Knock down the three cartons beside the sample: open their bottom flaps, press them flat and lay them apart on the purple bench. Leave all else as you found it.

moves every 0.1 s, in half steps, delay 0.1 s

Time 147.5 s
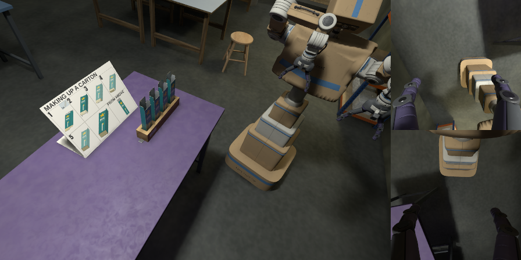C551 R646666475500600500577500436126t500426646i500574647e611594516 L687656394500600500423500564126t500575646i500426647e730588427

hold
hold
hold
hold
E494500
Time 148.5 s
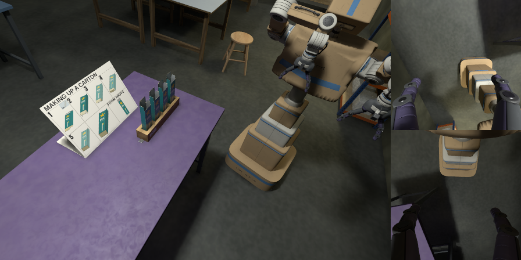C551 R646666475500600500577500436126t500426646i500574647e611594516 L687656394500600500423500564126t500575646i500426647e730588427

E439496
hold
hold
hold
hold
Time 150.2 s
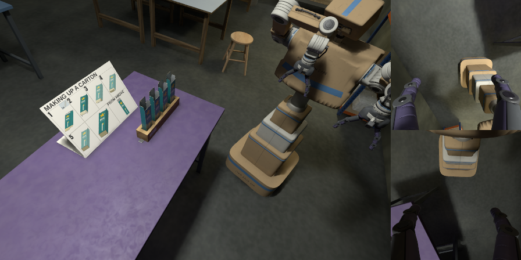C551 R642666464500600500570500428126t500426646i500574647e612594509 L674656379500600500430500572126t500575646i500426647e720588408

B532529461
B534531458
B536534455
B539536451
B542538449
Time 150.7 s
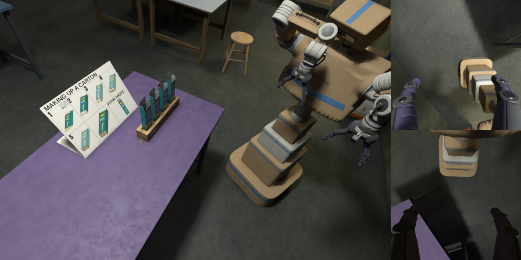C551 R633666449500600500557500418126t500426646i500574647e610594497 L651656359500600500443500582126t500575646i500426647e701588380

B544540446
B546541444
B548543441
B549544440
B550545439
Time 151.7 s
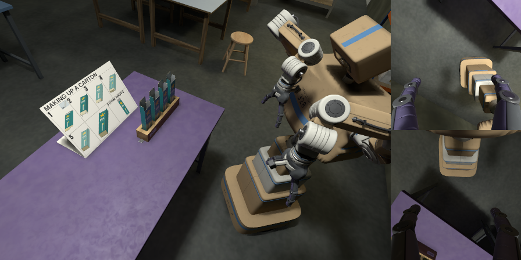C551 R596666414500600500517500401126t500426646i500574647e597594468 L575656326500600500483500599126t500575646i500426647e629588324

B552545437
B551544438
B549544440
B549544440
B547542442
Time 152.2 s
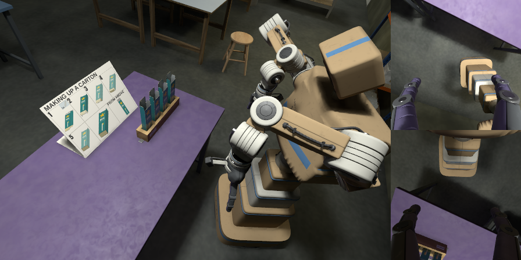C551 R573666404500600500495500400126t500426646i500574647e586594457 L532656323500600500506500600126t500575646i500426647e585588308

B546542443
B544540446
B542538449
B539535453
B536533455
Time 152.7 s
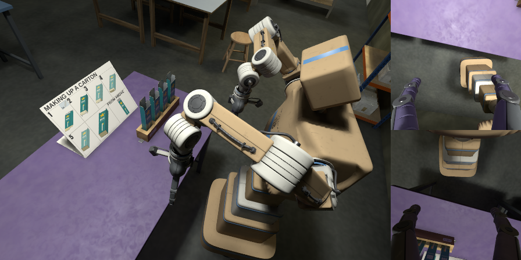C551 R551666400500600500475500403126t500426646i500574647e574594449 L496656328501600500525500597126t500575646i500426647e545588303

B533531458
B531529461
B528526465
B524522470
B521520474
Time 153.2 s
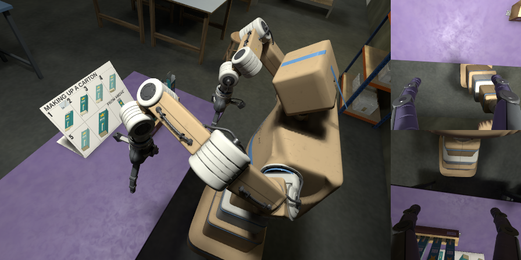C551 R536666399500600500463500407126t500426646i500574647e565594445 L471656335501600500538500593126t500575646i500426647e517588304

B518517478
B514513482
B511510486
B507507491
hold
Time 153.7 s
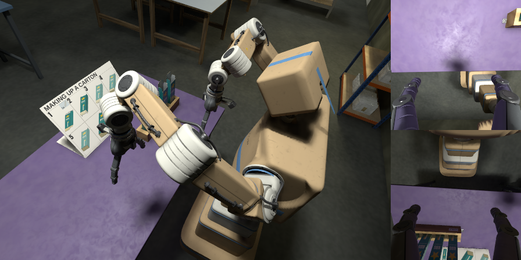C551 R530666400500600500457500410126t500426646i500574647e561594443 L461656340500600500543500590126t500575646i500426647e504588306

hold
hold
hold
hold
R497504507502500503500t500508500i500492500 L504504507501496494500t500492500i500508500
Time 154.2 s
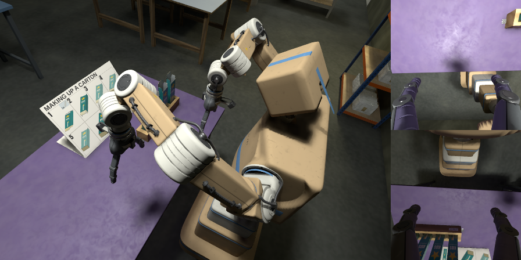C551 R530666399500600500457500410126t500426646i500574647e561594443 L461656340500600500543500590126t500575646i500426647e504588306

R493508514503500508500t500512500i500488500e504496507 L510510515504490488500t500488500i500512500
R480518528504498514500t500511500i500489500e511490512 L514522529509482477500t500489500i500511500e486518536
R468528538508498519500t500509499i500490499e516488513 L519532540512474468500t500491500i500511500e481526544
R462538547510498522500t500506500i500489500e513488513 L521538546514470459500t500493500i500511500e474538544
R457540551509498525500t500505500i500489500e507498517 L522540548515470458500i500511500
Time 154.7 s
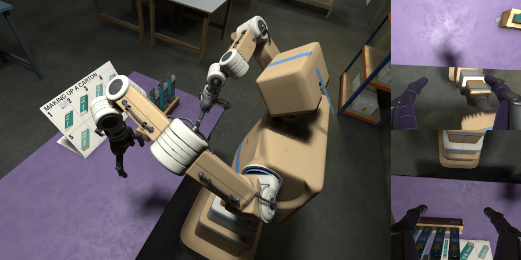C551 R522673407488599506458500409099t500441646i500557647e564591445 L464663348523597510525485596099t500559646i500443647e500594314

R454542553510496529500t500506500i500488500e497510521 L522542548517468457500t500495500i500511500
R455544554512496528500t500507500i500489500 L524542547516468456500t500494500i500511500e459562503
R456542553512498528500t500507500i500489500 L524540547514468457500t500493500i500511500e461560488
R455542554512498528500t500508500i500490500 L527542547515468458500t500492500i500511500
R455542552512498528500t500508500i500495500 L524542547515468458500t500492500i500505500
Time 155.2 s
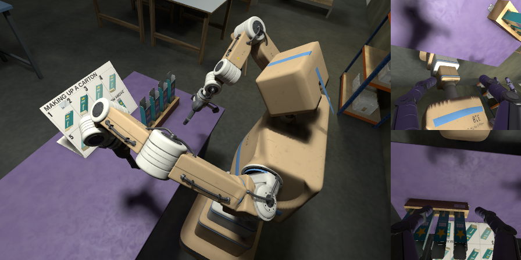C551 R509684421465592515460499408073t500451646i500541647e561596450 L470674361552579532488470595074t500550646i500459647e490609314

R454544553513498530500t500508500i500496500e476546526 L524544547517466457500t500492500i500505500e461590473
R453546556513496530500t500508500e476550526 L527546547517466457500t500492500i500503500e466596463
R453544556512496528500t500499500i500494499 L527544547515466458500t500492500e472602458
R455542554512498528500t500512498i500477495 L527542547515466458500t500498500i500509499e482610462
R455544554512498528500t500505499i500493499 L527542547517466457500t500487497i500524494e490620463
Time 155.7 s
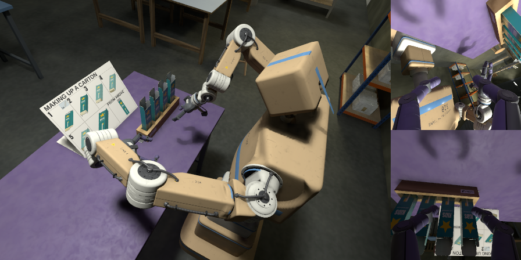C551 R495696435443579522463500407055t500460646i500531646e556607456 L477686375564551558450470581057t500538646i500465647e482634306

R454544550511498527500t500503500i500506501 L527542547517466457500t500494499i500508499
R456542546509498525500 L529544548516466456500t500499500i500493501
R459538539508498519500i500509501e490568531 L528544546514466457500
R463536532506498513500e494564531 L528542546515466458500
R468530524504498509500e498560530 L526540545515468461500
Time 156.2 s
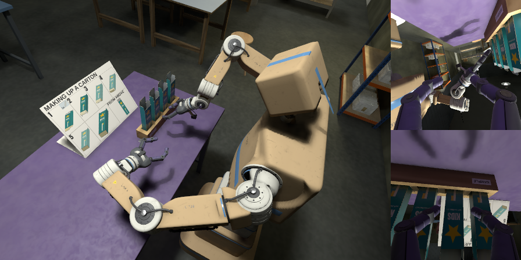C551 R483707446430566527464500407057t500463646i500536647e553622462 L483697388557517580421487559053t500535646i500466647e487667297

R477520516e501546523 L521532539514472467500
R487514509e499532513 L517524529509478474500
R493508504 L512514518506484484500
L507504507504492492500
hold
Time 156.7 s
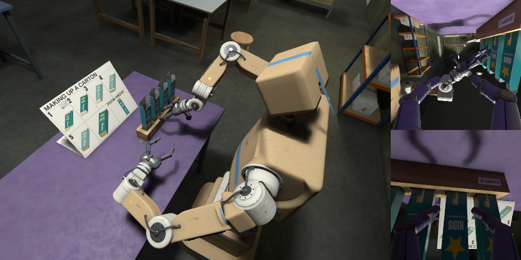C551 R479711448428565527465500406057t500463646i500537646e553629465 L486702394545500589411500545054t500536646i500465647e496683295

R503498501 L504496502
hold
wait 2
R503496501
R504494499 L506494501
hold
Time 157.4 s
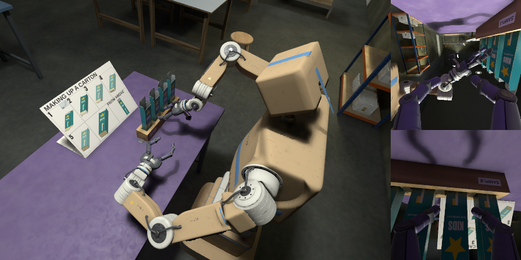C551 R479711448428564527465500406057t500463646i500537646e553628465 L486702394545500589411500545054t500536646i500465647e496683295

L504494499
hold
hold
R493506504
R482516509t500501500i500499500
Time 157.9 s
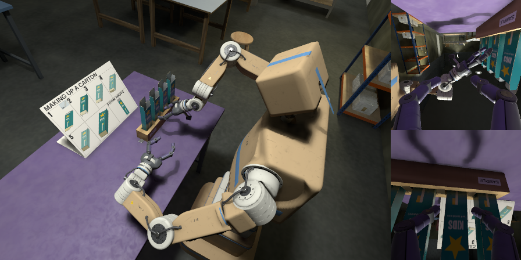C551 R478711449428564527465500406057t500463646i500537646e553629465 L486702394545500589411500545054t500536646i500465647e496683295

R475522512t500504499i500494499e494532502
R473524513t500501500i500499500e501538504
R475522512t500504500i500495500e496538505
R481518511501498502500t500504501i500496501e496524498
R487512506t500505500
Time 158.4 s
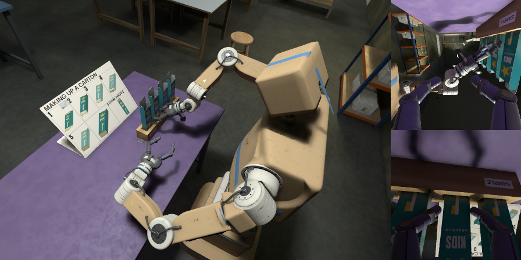C551 R471718452428565527465500406050t500467646i500533647e552636465 L486702394545500589411500545054t500536646i500465647e496683295

R493506504t500505500i500501500
Rt500503499i500495499
R501500502t500506499i500489498
Rt500508498i500484496
Ri500485497
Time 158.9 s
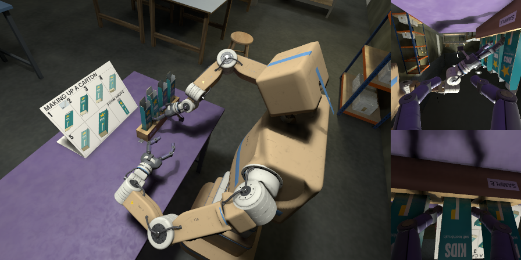C551 R470719452428564527466500406047t500469646i500533647e551637465 L486702394545500589411500545054t500536646i500465647e496683295

Rt500509498i500485497
R503486501
R503470501
R502444499
R503420501
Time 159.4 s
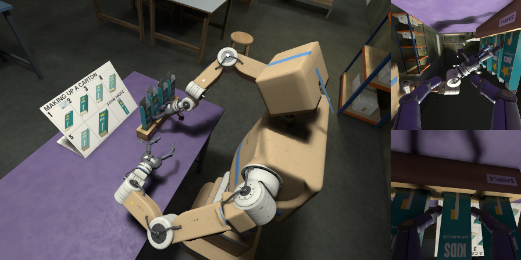C551 R470713452428564527466500406047t500469646i500532646e552634466 L486702394545500589411500545054t500536646i500465647e496683295

R509408496497502499500e512442504
R522412490492506498500
R542432479482514495500
R564458467471524488500
R565480464458532485500
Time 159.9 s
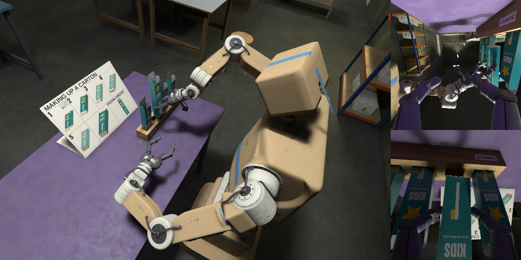C551 R478695448433570524457490410047t500469646i500532646e556621468 L486702394545500589411500545054t500536646i500465647e496683295

R551492468453536483500e506492506
R537500473447540482500e506498508
R531502474443542480500
R528504474442542478500
R528504477443542480500
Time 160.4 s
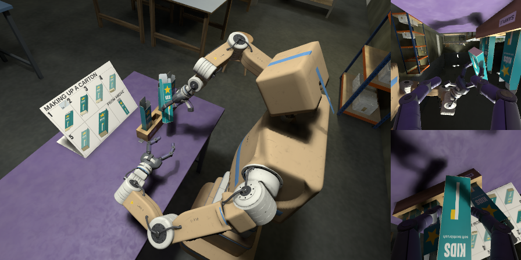C551 R488695440452587508426464442047t500469646i500532646e558621471 L486702394545500589411500545054t500536646i500465647e496683295

R528506477444542482500
R527506475442540481500
R528506477444540482500 L506496506
R528506477444540482500 L509498511
R528506477444540482500 L513498520
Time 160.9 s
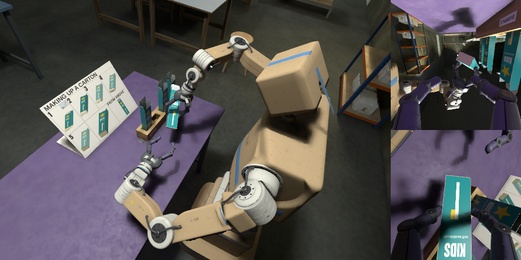C551 R494698433464591478408462495047t500469646i500532646e563630480 L486702395545500589411500545054t500536646i500465647e496683296

R529506478444540482500 L520498530
R529508478444540482500 L522498536
R526508478447538482500e539550534 L521498534
R522506483458530487500 L516498528
R516502487471520493500 L514498517
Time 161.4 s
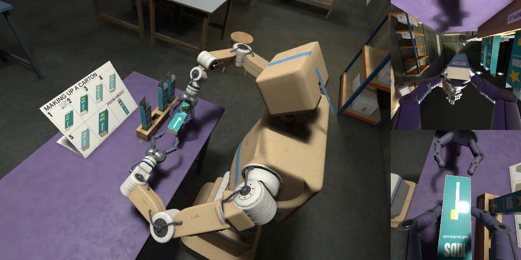C551 R501700427465579450409485539047t500469646i500532646e572643489 L491702404545500589411500545054t500536646i500465647e497686300

R509498492485510496500
hold
R503498498497500499500 L502498499
hold
hold
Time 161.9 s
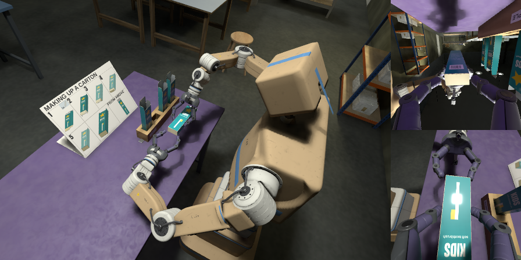C551 R502700426464576446411490545047t500469646i500532646e575645490 L491703405545500589411500545054t500536646i500465647e498687301

L506496506497500507500
L507496514496500515500
L508496519494500521500
L509494518494502521500
L508494512496502512500
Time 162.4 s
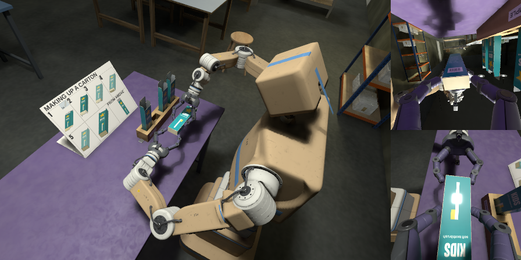C551 R502700426464576446411490545047t500469646i500532646e575645490 L492703409545509589411491546054t500536646i500465647e496685302

L505496504499500506500
hold
Lt500498500i500502500
Lt500496500i500503500
Li500506499
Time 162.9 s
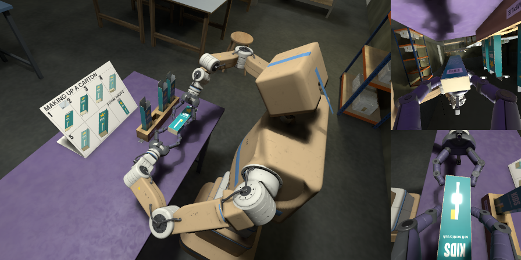C551 R502700426464576446411490545047t500469646i500532646e575645490 L493702409545510589412489546052t500534646i500466647e496685302

Lt500495499i500508499
Li500508499
Lt500495499
L501498494
L500496493
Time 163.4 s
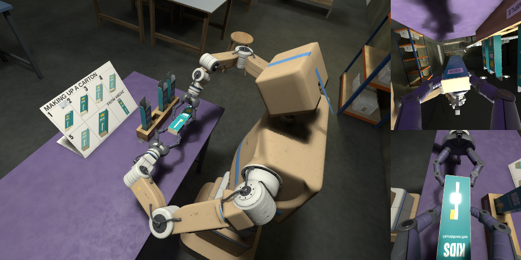C551 R502700426464576446411490545046t500469646i500532646e575645490 L493702409545510589412489546048t500532646i500468647e496685302

L499496491
L499496491
L499496491
L499494491499500498500
R502496499 L498492489498500497500
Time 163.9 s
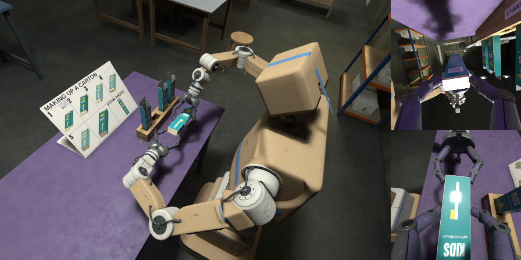C551 R502700426464576446411490545046t500469646i500532646e575645490 L492702407545510589412490546046t500532646i500469647e496685301

L497486488497500495500
L497480488496500491500
L499474491495498489500t500495500i500507499
L502474496495498489500t500497500i500505499
L503476498t500501501i500499501
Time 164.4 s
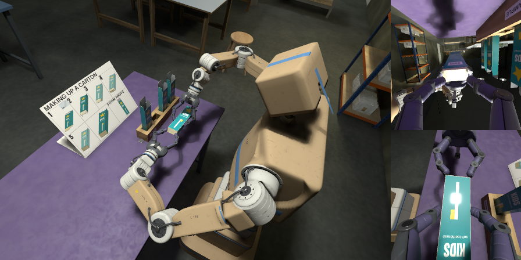C551 R502700426464576446411490545046t500469646i500532646e575645490 L491698405544510589411498545035t500527645i500475646e496684299

L503482501499500498500t500501501i500498501
L503492501
L502502499
L502512496
L502520496
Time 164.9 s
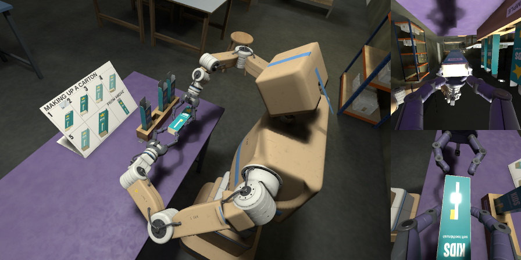C551 R502700426464576446411490545046t500469646i500532646e575645490 L491697405544510589411499545038t500528646i500473647e495684299

L501518497
hold
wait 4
L503498498
hold
hold
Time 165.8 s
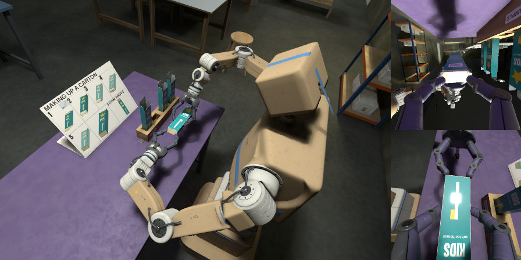C551 R502700426464576446411490545046t500469646i500532646e575645490 L491700405544510589411499545038t500528646i500473647e496684299

L502498499t500502500i500498500
L502500499501502502500t500508500i500491500
L504502499501502504500
L504502499502500506500
L504502499503500508500
L503504501504500507500
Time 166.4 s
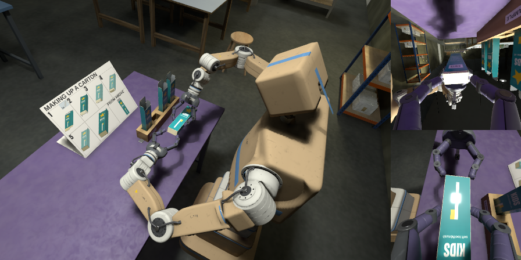C551 R502700426464576446411490545046t500469646i500532646e575645490 L491701405545511589411496545053t500535646i500465647e496684299

hold
L504500499501500502500
L503498498
hold
hold
hold
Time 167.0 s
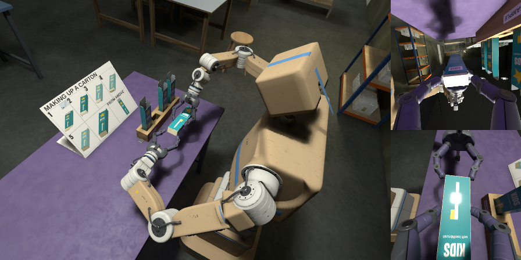C551 R502700426464576446411490545046t500469646i500532646e575645490 L491702405545511589411493545054t500536646i500465647e496684300

L507498507499500503500
L513500516501500504500
L514500517502500506500
L512498514
L507498507
hold
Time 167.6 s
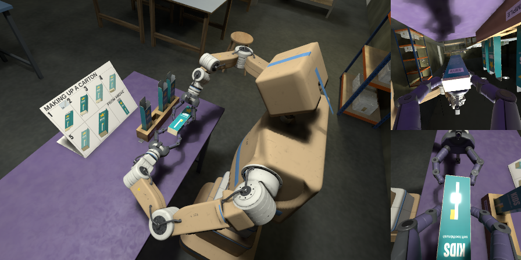C551 R502700426464576446411490545046t500469646i500532646e575645490 L493702409544511589411490545054t500536646i500465647e496685302

hold
Lt500495500i500506500
Li500510500
Lt500494500i500505500
Lt500498500i500501500
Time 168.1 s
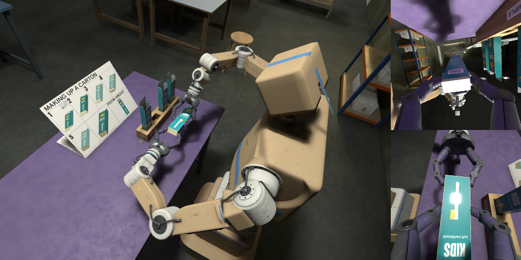C551 R502700426464576446411490544046t500469646i500532646e575645490 L493703409544512589411490545048t500533647i500469647e496685302

Lt500494499i500505499
Lt500493498i500510498
hold
L502496496t500492498i500511498
L500496493i500510498
L499498491
L499498491
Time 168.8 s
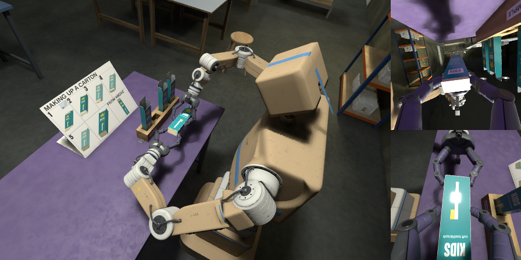C551 R501700425464576445411490544046t500469646i500532647e574645490 L493702408544511589411490545047t500532646i500469647e496685301

L498496489
L498496489
L497494488
L498490489499500496500
L498482489497498492500
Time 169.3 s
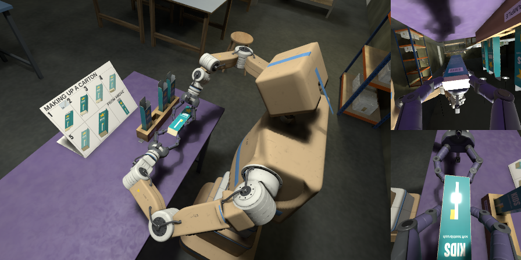C551 R502700426464576446411490544046t500468646i500532647e574645490 L492702406544512589411490545043t500531646i500471646e496684300

L498476489495498489500t500493499i500509498
L500474493495498489500t500495500i500506499
L499474496497500492500
L503480498498500497500t500499500i500501500
L503484501499500498500t500503501i500495502
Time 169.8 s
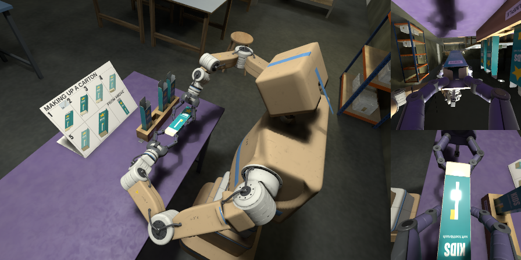C551 R502700426464576446411490545046t500469646i500532647e575645490 L491697405544511589410499544024t500522645i500481644e496684298

L503494501t500506501i500492502
L502504499
L502516496
L502520496
L502514496
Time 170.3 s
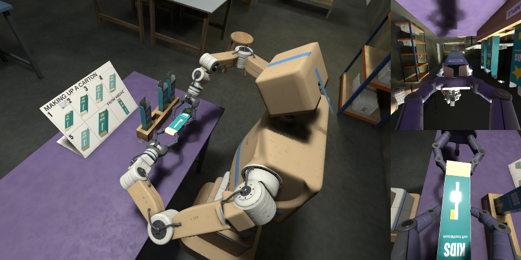C551 R502700426464576446411490545046t500469646i500532647e575645490 L491698405544511589410500544037t500527646i500474646e496684298

hold
hold
hold
L489500505
L477502513
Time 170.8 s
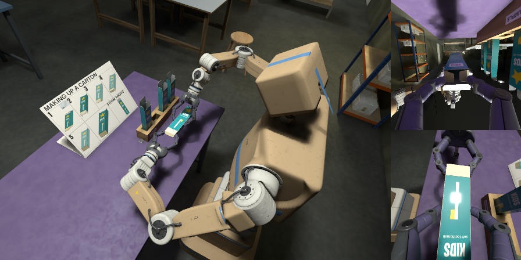C551 R502700426464576446411490545046t500469646i500532647e575645490 L490700405544511589410500544037t500527646i500474646e495684299

L481502518
L493500519
L504498521498498501500
L510498522
L507498517
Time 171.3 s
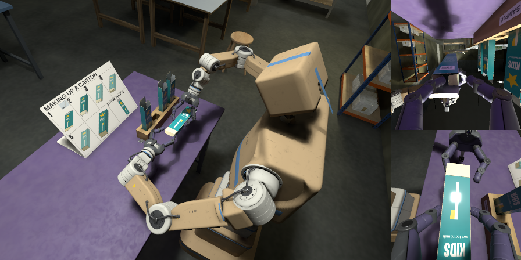C551 R502700426464576446411490545046t500469646i500532647e575645490 L488701410544512589410500544037t500527646i500474646e494682305

L499498510
L493496504
L487496502
L481496496
L477496491
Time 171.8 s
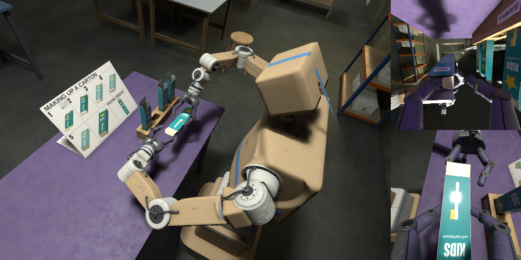C551 R502700426464576446411490545046t500469646i500532647e575645490 L485701412544512589410500544037t500527646i500474646e492679308

L479496490
L480496492
L486496493
L492496491t500506500i500493500
L491498482t500509500i500491500
